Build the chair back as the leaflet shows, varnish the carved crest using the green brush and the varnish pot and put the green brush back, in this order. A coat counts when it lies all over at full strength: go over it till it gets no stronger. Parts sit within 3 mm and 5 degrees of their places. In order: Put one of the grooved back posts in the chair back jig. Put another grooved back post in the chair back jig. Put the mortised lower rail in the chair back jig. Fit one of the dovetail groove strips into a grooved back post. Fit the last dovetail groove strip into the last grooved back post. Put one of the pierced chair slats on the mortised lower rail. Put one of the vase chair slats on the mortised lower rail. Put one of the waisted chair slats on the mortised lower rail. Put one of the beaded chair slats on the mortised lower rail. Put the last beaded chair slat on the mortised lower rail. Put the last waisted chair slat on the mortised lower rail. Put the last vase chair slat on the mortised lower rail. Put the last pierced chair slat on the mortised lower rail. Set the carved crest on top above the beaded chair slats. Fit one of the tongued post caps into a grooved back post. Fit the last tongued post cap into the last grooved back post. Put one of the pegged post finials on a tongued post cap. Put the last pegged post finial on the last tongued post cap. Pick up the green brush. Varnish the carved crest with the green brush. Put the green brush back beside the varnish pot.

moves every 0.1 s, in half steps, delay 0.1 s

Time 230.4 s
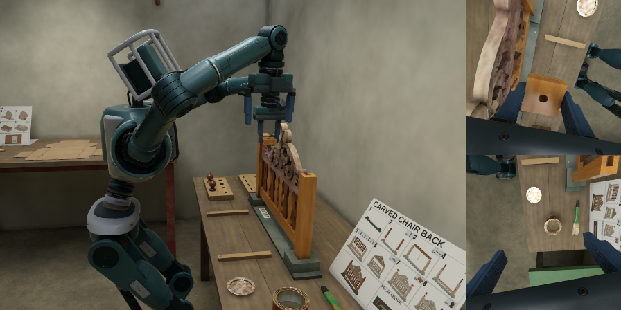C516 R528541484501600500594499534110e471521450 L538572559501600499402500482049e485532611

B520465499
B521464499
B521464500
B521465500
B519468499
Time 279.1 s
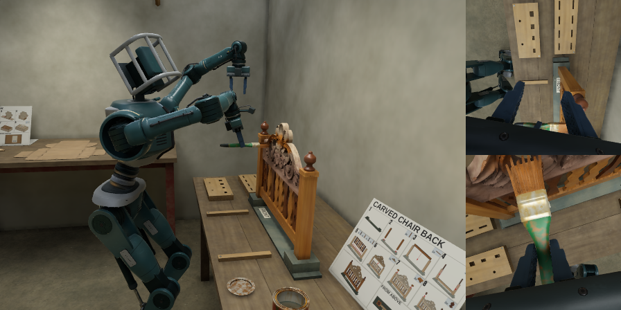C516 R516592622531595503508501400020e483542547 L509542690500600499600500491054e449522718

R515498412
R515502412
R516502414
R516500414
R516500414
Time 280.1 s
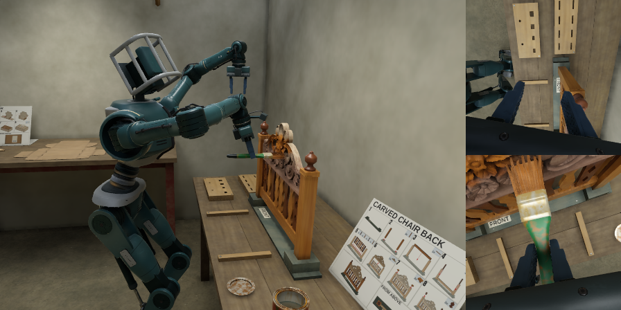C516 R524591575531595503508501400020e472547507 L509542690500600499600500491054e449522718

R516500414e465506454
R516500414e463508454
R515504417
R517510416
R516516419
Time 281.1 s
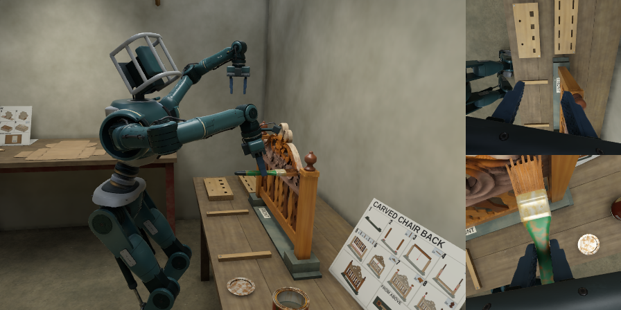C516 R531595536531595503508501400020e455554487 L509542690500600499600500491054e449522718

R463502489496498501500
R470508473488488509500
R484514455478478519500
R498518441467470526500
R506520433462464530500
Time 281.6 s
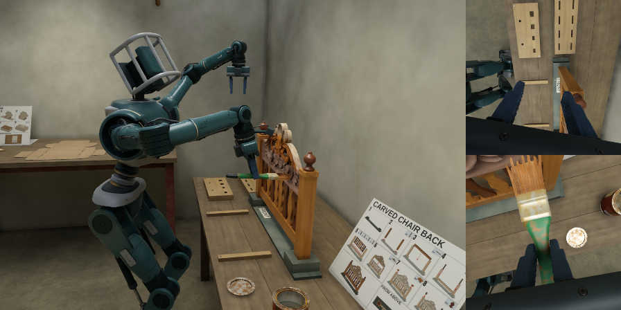C516 R523597529525597497517492402020e452554484 L509542690500600499600500491054e449522718

R510522425459464531500e529486525
R514524420459464531500
R519524411459462531500
R523526410459462531500
R526528406459460531500
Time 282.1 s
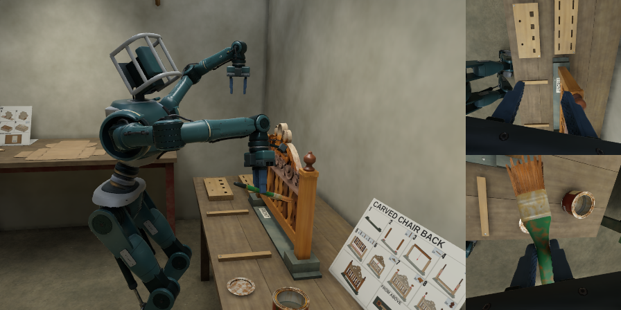C516 R527603508503594465554469422020e459552491 L509542690500600499600500491054e449522718

R528526406459460531500
R529526405459462531500
R532526406459462531500
R533524408458460529500
R532524412460460529500
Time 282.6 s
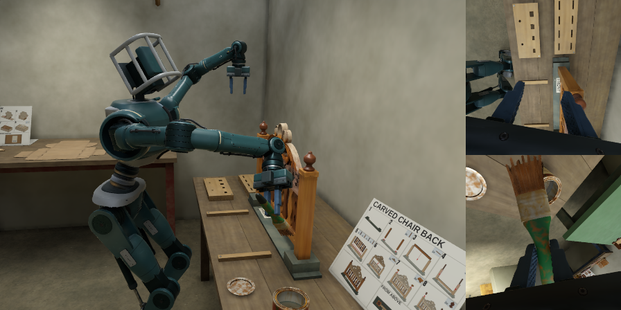C516 R534610483496573432586467460020e466556497 L509542690500600499600500491054e449522718

R531522419460460530500
R530522424459460531500
R531522430460460530500e505534502
R528524440464464529500
R519524456474474521500
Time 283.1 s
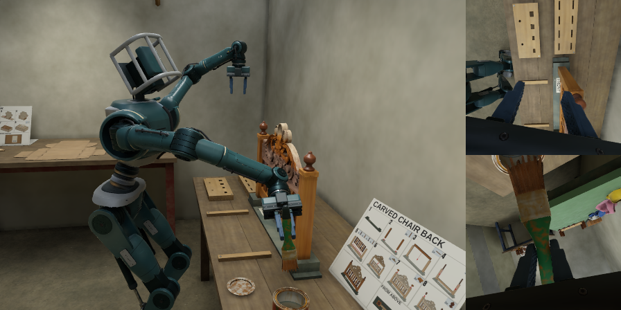C516 R543616461508543410599488503020e470563500 L509542690500600499600500491054e449522718

R512524476485484510500
R505516492493492505500
R502506499
hold
R500500500
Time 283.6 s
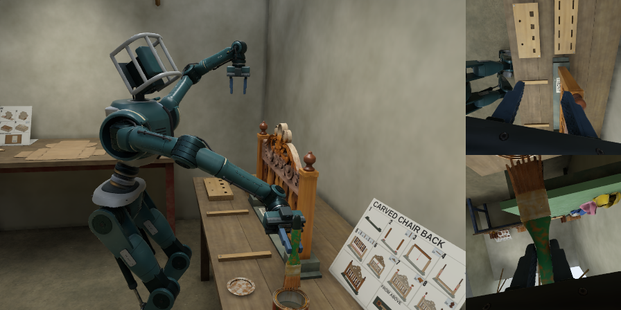C516 R545620454516531406598500517020e471567501 L509542690500600499600500491054e449522718

R500502500
R500514500
R500530500
R503550501
R503564501
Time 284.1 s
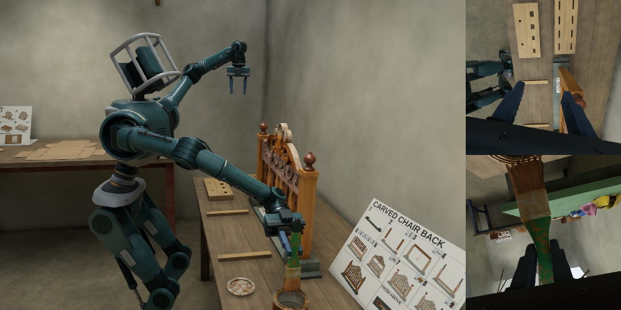C516 R545623454516531406599500517020e471569502 L509542690500600499600500491054e449522718

R503572501502498499500
R501568502
R501556502
R501538502
R500518500
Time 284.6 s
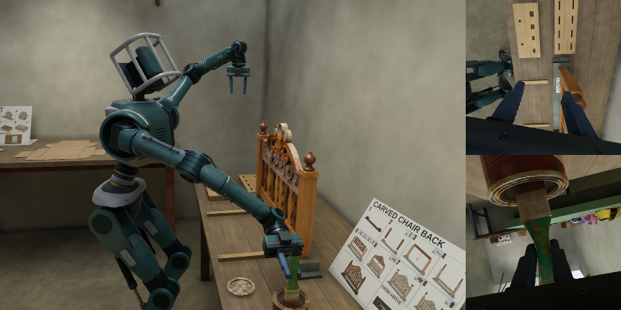C516 R546641454517531407598500518020e474582508 L509542690500600499600500491054e449522718

hold
R500484500
R500466500
R500446500
R500430500
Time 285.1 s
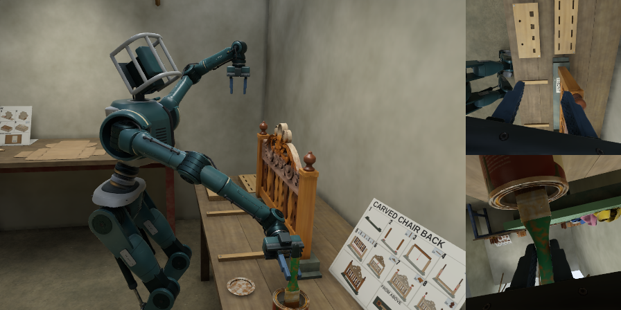C516 R546640455517532407598500518020e474581508 L509542690500600499600500491054e449522718

R499424498
R500426500
R497442508503504497500
R494460517510508494500
R483474534523520487500
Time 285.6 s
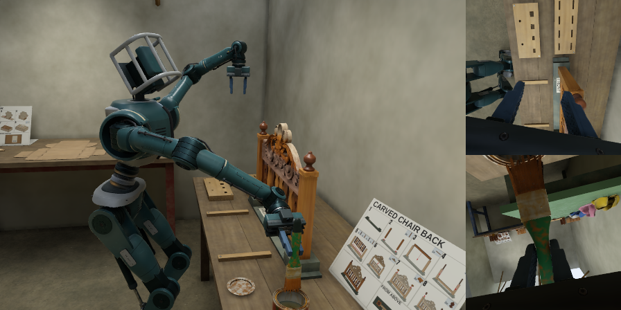C516 R546621455517533407598498517020e471568501 L509542690500600499600500491054e449522718

R476480554534530478500
R471482569541534473500
R469484579545536472500
R468486583547536471500
R467484590547538471500
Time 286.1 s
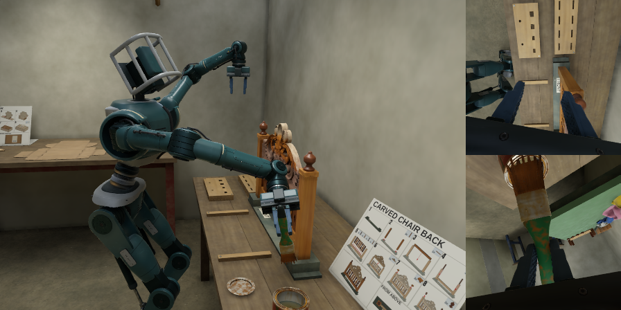C516 R539615471504559419597478488020e468561498 L509542690500600499600500491054e449522718

R468482594546538474500
R469484598546536474500
R471482602547536471500
R471482602547538471500
R475480600547538473500
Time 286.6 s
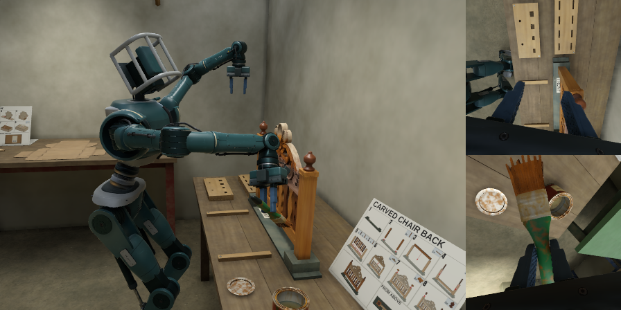C516 R531610496502587451578469447020e462558492 L509542690500600499600500491054e449522718

R480482596546536474500e475498480
R483482593547536473500
R487482587547536473500
R495484579547536473500
R500486571544534474500
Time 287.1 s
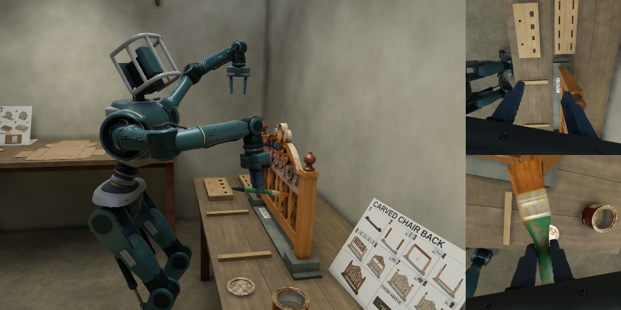C516 R525605522516598489548483414020e454558486 L509542690500600499600500491054e449522718

R508488553531524481500
R513492534519514488500
R510496515509506495500
hold
hold
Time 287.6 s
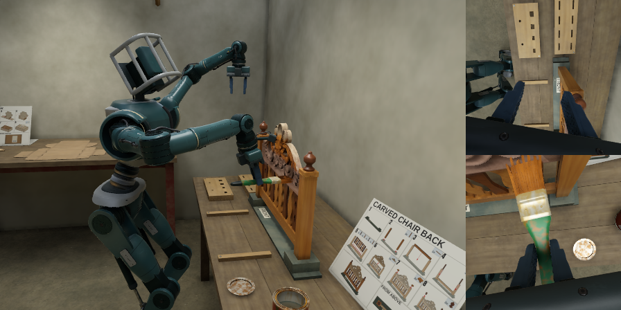C516 R527602534530595509529500404020e451560483 L509542690500600499600500491054e449522718

R500500500
R503500501
R512502504
R520502507
R521502505500502500500
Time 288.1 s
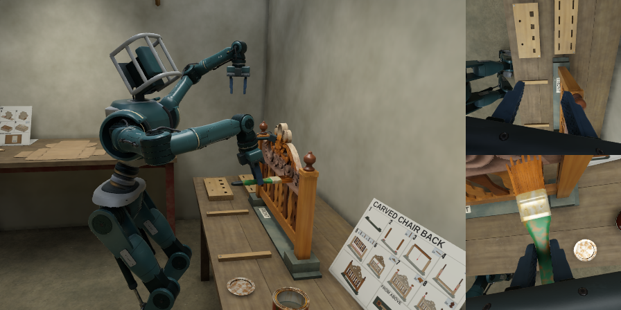C516 R528602534530595509529500404020e452560484 L509542690500600499600500491054e449522718

R518500497
R513500478
R510500466
R506500472
R502500493
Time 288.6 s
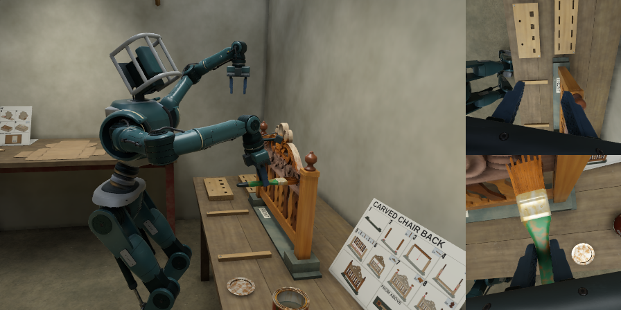C516 R532602531530595509528500404020e454561485 L509542690500600499600500491054e449522718

R496500527
R490500557e518490514
R487498576e525484520
R486498585e532488526
R487500587
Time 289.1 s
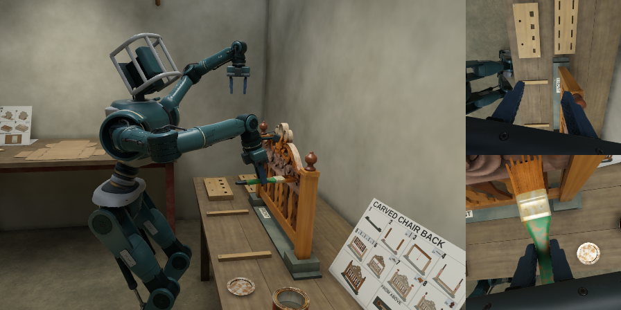C516 R530602540530595509528500404020e457559487 L509542690500600499600500491054e449522718

R487502587
R486500585
R486498585
R484498586
R485500588
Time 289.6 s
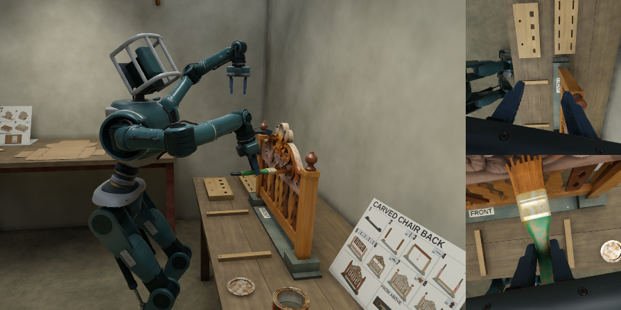C516 R526602563530595509528500404020e467557497 L509542690500600499600500491054e449522718

R486500585
R488500584
R488500584
R487500587e532484565
R484500586
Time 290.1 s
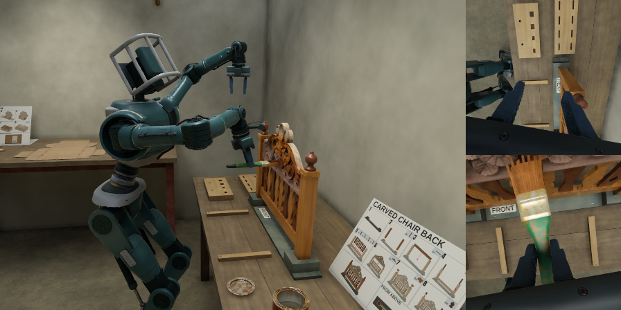C516 R522602587530595509528500404020e477556512 L509542690500600499600500491054e449522718

R484498586
R486500585
R487500587
R486500585
R486500585502498499500
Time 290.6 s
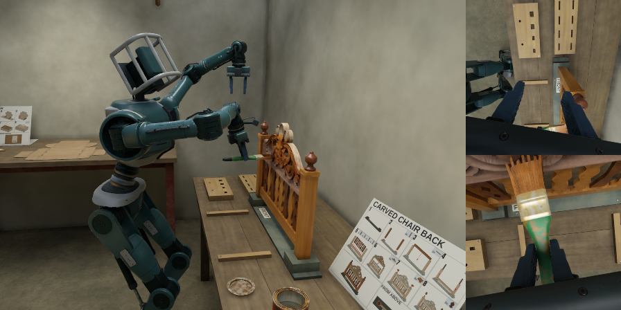C516 R518602610530595509528500404020e484553532 L509542690500600499600500491054e449522718

R486500585
R486500585
R486500585
R486500580
R490498562500504500500
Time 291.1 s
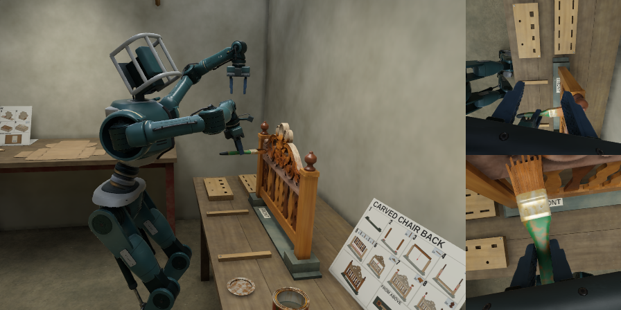C516 R513603633530595509528501404020e485553554 L509542690500600499600500491054e449522718

R492498546500512500500
R494500539502524499500
R495500536501530497500
R498500516499522498500
R503500490500512500500
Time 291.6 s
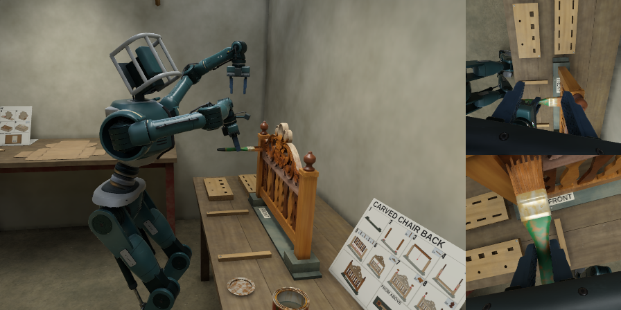C516 R511602647531595505513501401020e482552570 L509542690500600499600500491054e449522718

R509500458
R511500440
R507500446
R500500466
R489500483
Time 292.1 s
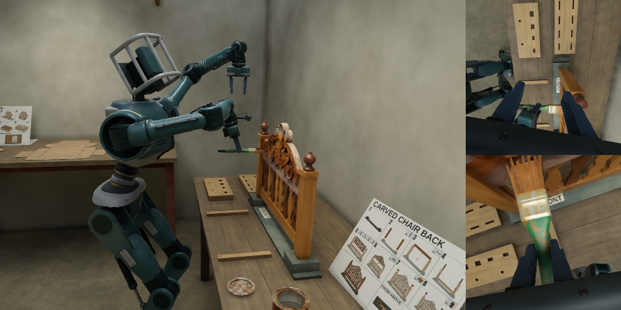C516 R512602637531595504508501400020e484551561 L509542690500600499600500491054e449522718

R482494488
R485476482
R496460474
R508460476
R512470482
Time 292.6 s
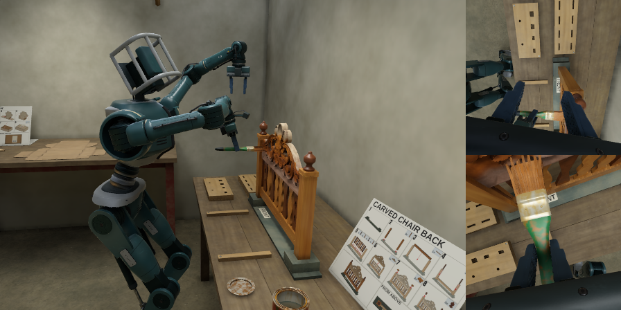C516 R510598632531595503508501400020e484549555 L509542690500600499600500491054e449522718

R519484493
R520496503
R511504517
R501506530
R497506531
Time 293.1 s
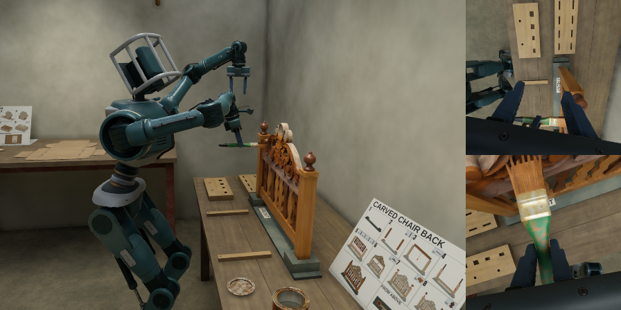C516 R514594631531595503508501400020e484547555 L509542690500600499600500491054e449522718

R498504522
R502500495
R506492466
R509488447
R509486445
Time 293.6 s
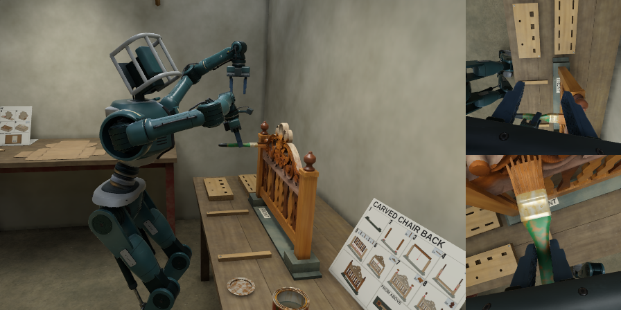C516 R513594632531595503508501400020e484547556 L509542690500600499600500491054e449522718

R501490463
R489496483
R484494487
R487484477
R497466454
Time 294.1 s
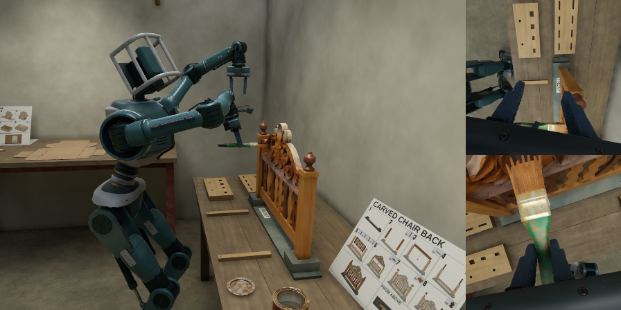C516 R513592623531595503508501400020e484546547 L509542690500600499600500491054e449522718

R507448435
R513436422
R515432417
R513442428
R514456447
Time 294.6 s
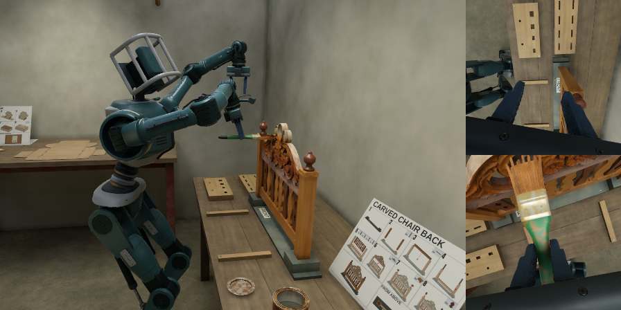C516 R514578606531595504508501400020e480541532 L509542690500600499600500491054e449522718

R517476472
R520490492
R513498501
hold
hold
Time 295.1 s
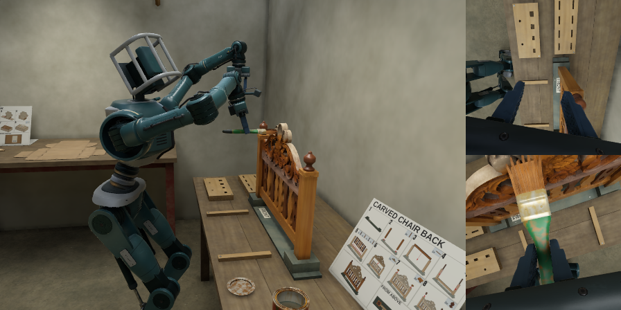C516 R518572599531595503508501400020e479539528 L509542690500600499600500491054e449522718

hold
R503502507
R505502517
R501504530
R498504533
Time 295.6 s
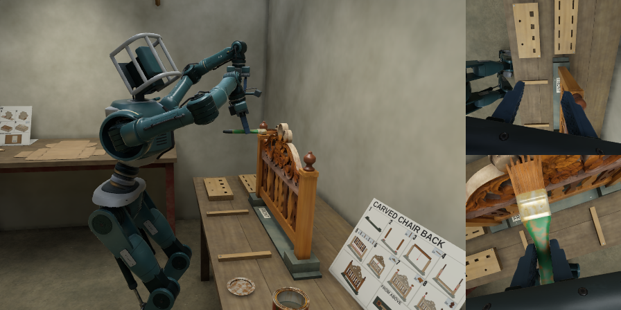C516 R519572600531595503508501400020e479539530 L509542690500600499600500491054e449522718

R500502515
R503498486
R509494451
R513492428
R515490417
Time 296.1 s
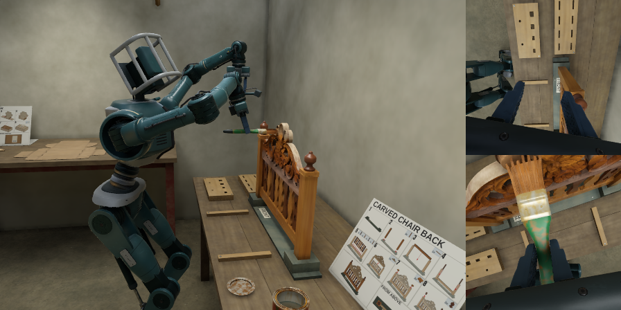C516 R519572600531595503508501400020e479539529 L509542690500600499600500491054e449522718

R515492417
R515500417
R514508415
R514510421
R512508431
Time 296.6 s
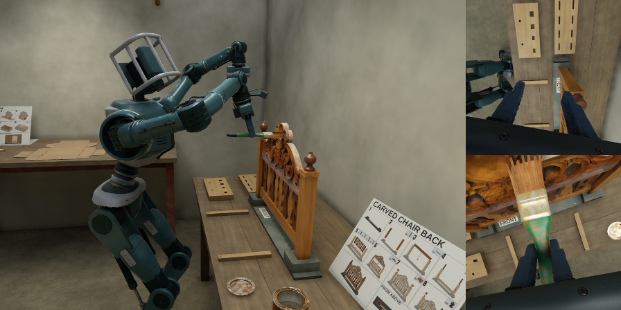C516 R523571577531595504508501400020e473543512 L509542690500600499600500491054e449522718

R503506454
R493504477
R479500489
R466500490498500501500
R467504483495496504500
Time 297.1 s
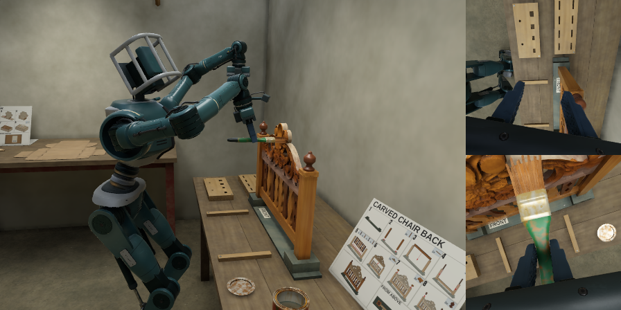C516 R523573566531595503508501400020e469546504 L509542690500600499600500491054e449522718

R479512469490490508500
R494524446479480517500
R503532426469472525500e492490495
R511538408462466530500e486472497
R517542395459462531500e486462501
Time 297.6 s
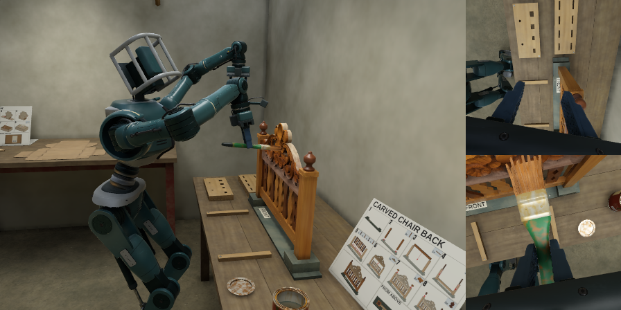C516 R518577554520598492523488403020e466546500 L509542690500600499600500491054e449522718

R522544386459462531500e492468507
R524544381460462530500e496480506
R526546378462464528500e501500502
R528546380462464528500e507514502
R530548379460464529500
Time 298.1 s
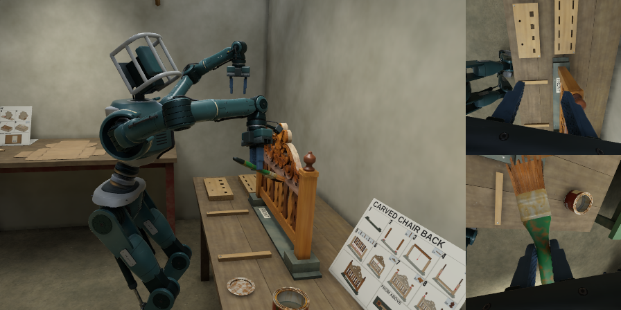C516 R524590524501592460560467427020e464540501 L509542690500600499600500491054e449522718

R531546381462464528500
R533546380462462528500
R535546381462462528500
R538546382460462529500
R537546387460460530500e512546498
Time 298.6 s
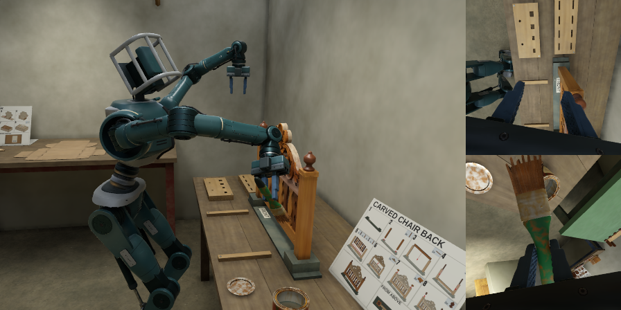C516 R533602490497571429588468464020e467547501 L509542690500600499600500491054e449522718

R537542391460460530500e506562489
R535542398460460529500e504564488
R534542412462462528500e502552495
R530540424467466526500e503550497
R522536451479476517500e501542497
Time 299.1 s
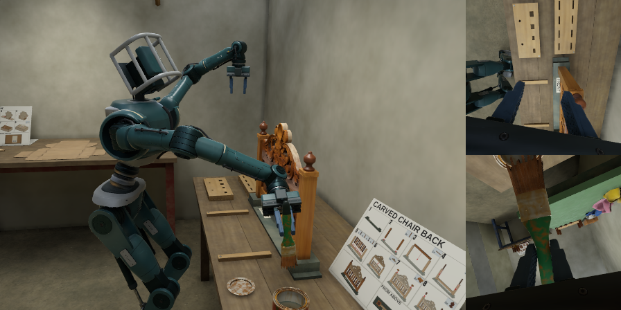C516 R542614461509541409599490506020e470561500 L509542690500600499600500491054e449522718

R511530474488488507500e502530499
R506516493494494502500
R503506501
hold
hold
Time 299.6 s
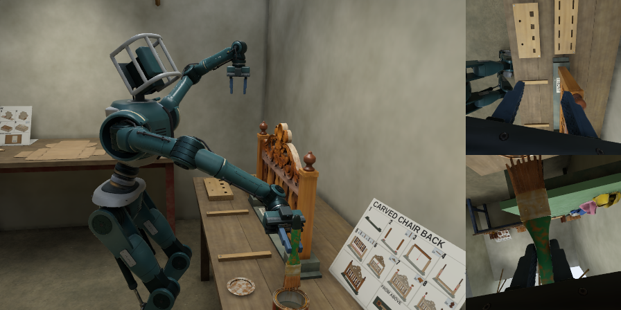C516 R545620454517531406598500518020e470568500 L509542690500600499600500491054e449522718

R502516499
R502532499
R503550501
R503564501
R502572499502500499500
